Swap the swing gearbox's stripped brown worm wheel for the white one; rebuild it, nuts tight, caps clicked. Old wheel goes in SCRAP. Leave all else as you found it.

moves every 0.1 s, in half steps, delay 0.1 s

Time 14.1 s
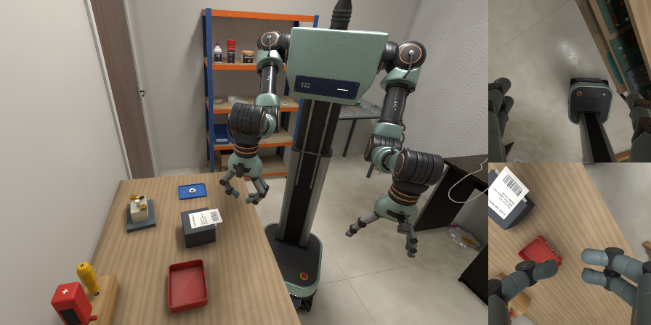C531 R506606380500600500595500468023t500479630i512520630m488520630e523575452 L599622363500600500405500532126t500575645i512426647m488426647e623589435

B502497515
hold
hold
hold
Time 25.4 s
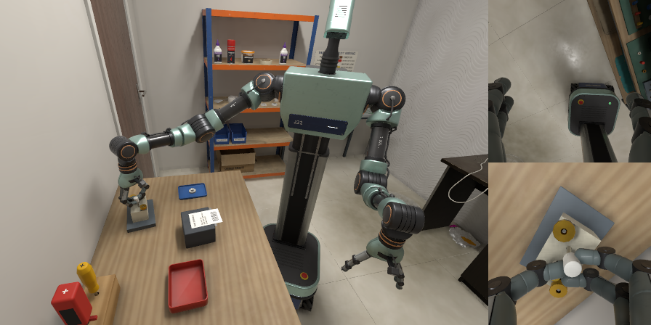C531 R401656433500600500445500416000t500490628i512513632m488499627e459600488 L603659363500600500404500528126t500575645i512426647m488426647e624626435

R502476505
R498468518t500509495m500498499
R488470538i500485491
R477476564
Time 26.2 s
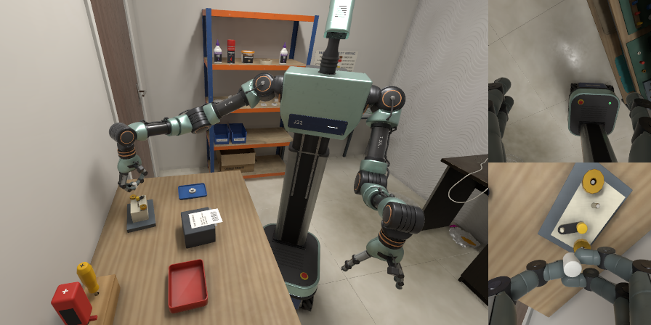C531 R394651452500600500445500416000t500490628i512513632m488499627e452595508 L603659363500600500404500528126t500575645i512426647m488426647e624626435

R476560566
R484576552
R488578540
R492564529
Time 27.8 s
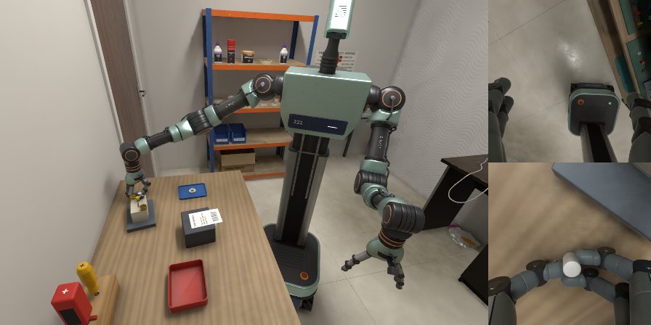C531 R387680469500600500445500416000t500489629i512513632m488498627e455600505 L603659363500600500404500528126t500575645i512426647m488426647e624626435

Rt500498500i500502500m500503500
Rt500497499i500504499m500505500
Rt500492501i500508499m500513501
Rt500488501i500511499m500519503
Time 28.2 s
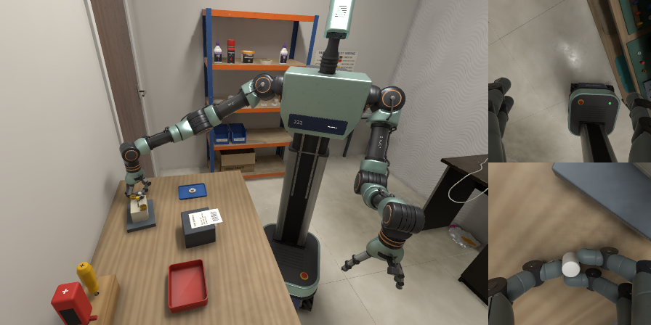C531 R387680469500600500445500416010t500484629i512518631m488504627e455600505 L603659363500600500404500528126t500575645i512426647m488426647e624626435

Rt500493501i500506500
Rt500497500i500501500m500511502
Ri500498500m500505501
hold
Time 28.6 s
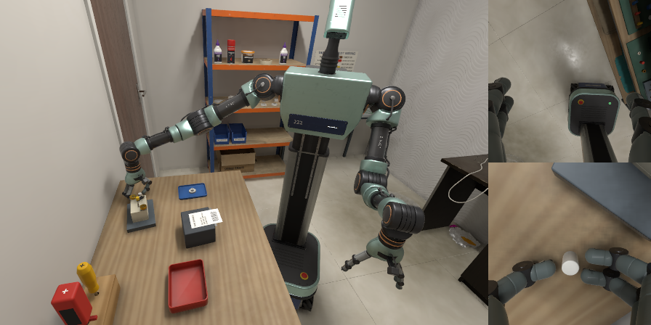C531 R387680469500600500445500416028t500477629i512522631m488520630e455600505 L603659363500600500404500528126t500575645i512426647m488426647e624626435

hold
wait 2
R504482501t500502499i500499499
R504464501t500506498i500496498m500496499
R503450503t500502500i500499500m500499500
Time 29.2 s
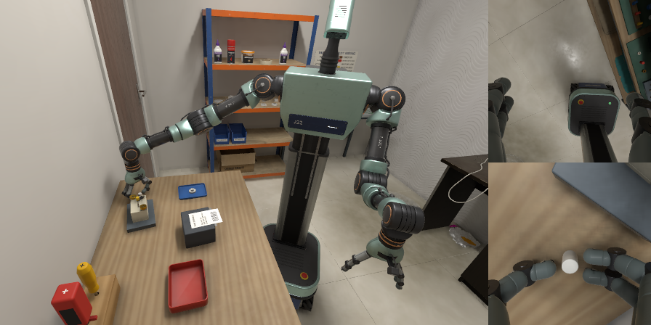C531 R387677468500600500445500416025t500479629i512521630m488520630e455600507 L603659363500600500404500528126t500575645i512426647m488426647e624626435

R504446501500502500500t500505498i500496499m500496499
R507442492500506500500t500500501i500498501m500499501
R513440481500510500500t500502499i500498499m500497499
R517438470500520500500t500498502i500501501m500501501
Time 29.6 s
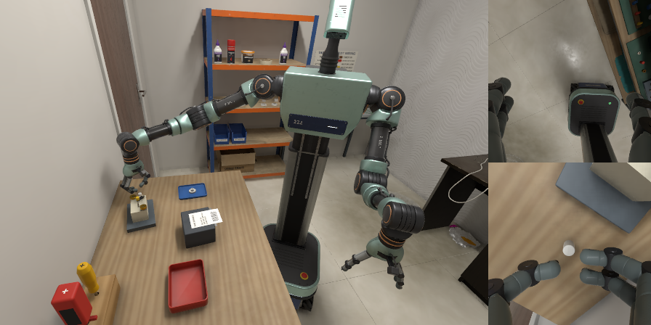C531 R388666467500600500442500418019t500482628i512518630m488518630e453596512 L603659363500600500404500528126t500575645i512426647m488426647e624626435

R520440462498528499500t500499501i500500501m500501501
R522440457498532499500m500501501
R526444452500534500500
R528452444500530500500
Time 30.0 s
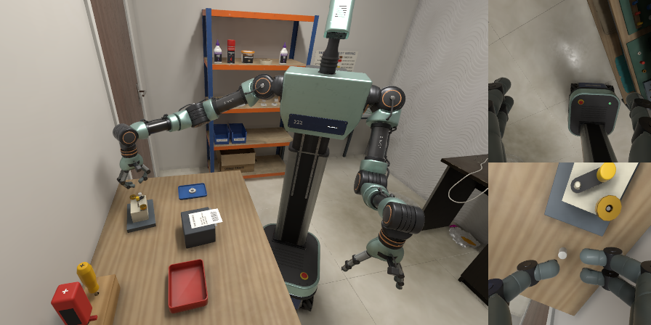C531 R392654457500600500426500433020t500481629i512518631m488518631e452594511 L603659363500600500404500528126t500575645i512426647m488426647e624626435

R530462439500526500500
R535480427500520500500
R535498425500516500500
R529514442
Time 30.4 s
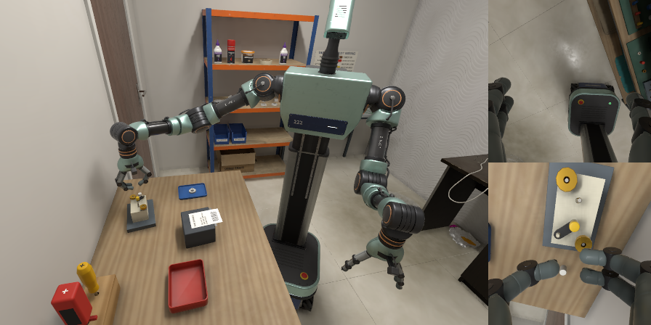C531 R398650443500600500416500445020t500481629i512518631m488518631e455598499 L603659363500600500404500528126t500575645i512426647m488426647e624626435

R518522466500504500500
R509516486
R505504498
hold
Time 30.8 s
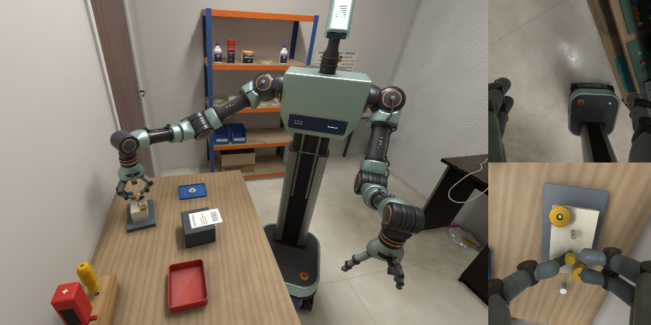C531 R400653438500600500415500447020t500481629i512518631m488518631e457600494 L603659363500600500404500528126t500575645i512426647m488426647e624626435

hold
R503512503
R503526503
R501530503
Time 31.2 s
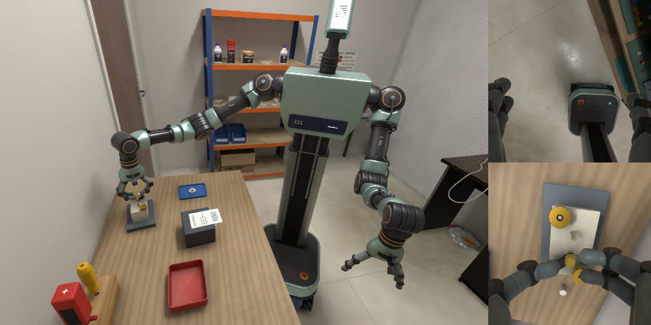C531 R401656438500600500415500447020t500481629i512518631m488518631e457601494 L603659363500600500404500528126t500575645i512426647m488426647e624626435

R501524503500502500500
R504514501
R504504501
hold
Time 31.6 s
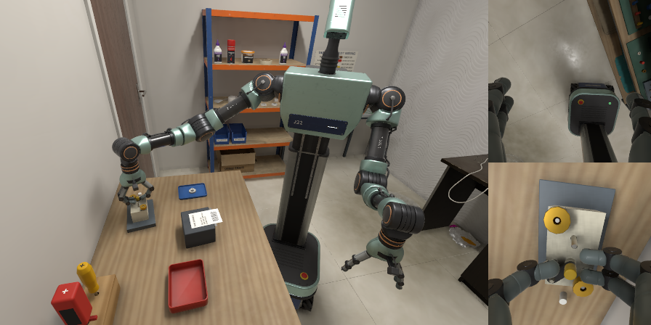C531 R400660438500600500415500448020t500481629i512518631m488518631e458601493 L603659363500600500404500528126t500575645i512426647m488426647e624626435

hold
hold
R502494501
hold
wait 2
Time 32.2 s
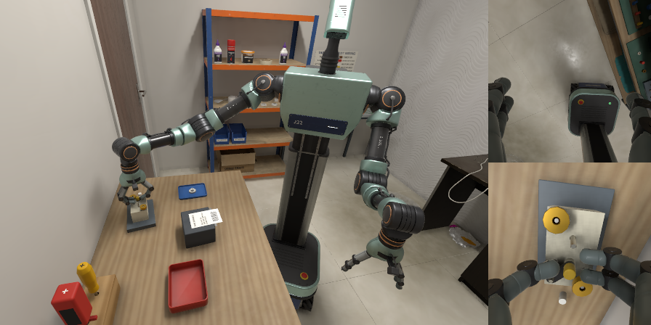C531 R400660438500600500415500448020t500481629i512518631m488518631e458601493 L603659363500600500404500528126t500575645i512426647m488426647e624626435

Rt500505500i500495500m500495500
hold
Rt500505500i500495500m500495500
Rt500503500i500495500m500495500
Rt500503500i500495500m500495500
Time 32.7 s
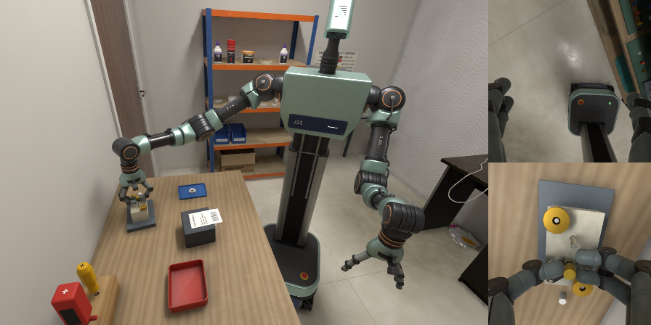C531 R400660438500600500415500448009t500486630i512512631m488513631e458601493 L603659363500600500404500528126t500575645i512426647m488426647e624626435

Rt500498500i500495500m500495500
Ri500495500m500500499
Ri500495500
Rt500507497i500496498m500494497
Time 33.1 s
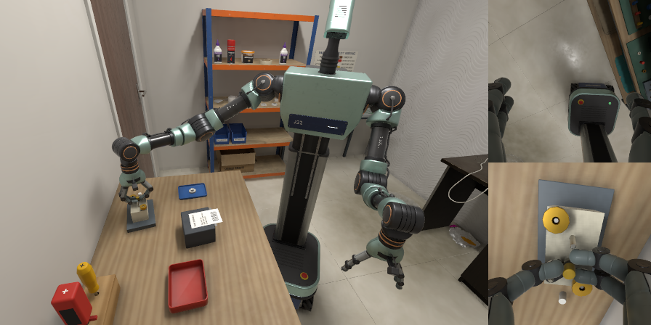C531 R400660438500600500415500448008t500485629i512507631m488512631e458601493 L603659363500600500404500528126t500575645i512426647m488426647e624626435

Rt500513493i500493494m500489494
Rt500516490i500491492m500486492
Rt500511493i500496496m500489494
Rt500511493i500498499m500487494
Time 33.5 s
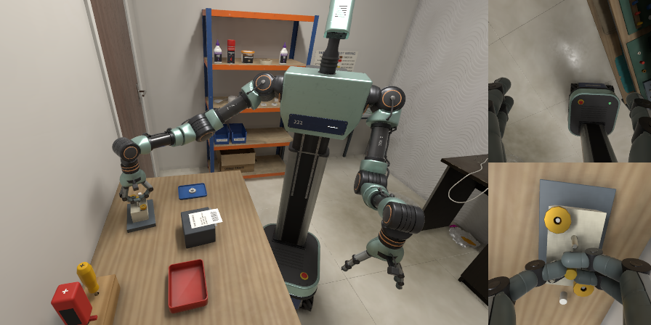C531 R401660438500600500415501448000t500489629i512500625m488511630e458601493 L603659363500600500404500528126t500575645i512426647m488426647e624626435

Rt500512492i500498500m500486493
Rt500514491i500496499m500485492
hold
Rt500515490i500496498m500484491
R502492501t500514491m500484492
R502484501t500513491i500497498
R500476500t500512492i500498499m500485492
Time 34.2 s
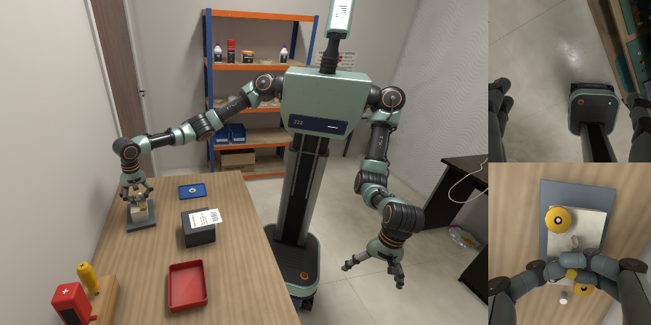C531 R401660438501600500415501448000t500489630i512499626m488511632e458601493 L603659363500600500404500528126t500575645i512426647m488426647e624626435

R502474501
R502478501
Rt500508495i500501500m500488494
Rt500505497i500503502m500491496
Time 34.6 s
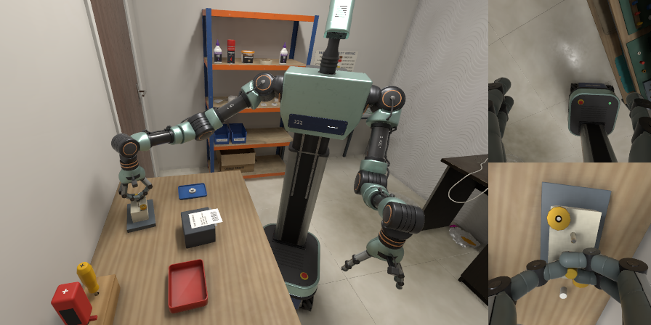C531 R400656438500600500415500448000t500490629i512499627m488510631e457600494 L603659363500600500404500528126t500575645i512426647m488426647e624626435

hold
Rt500505497
R503490503m500491495
R503480503
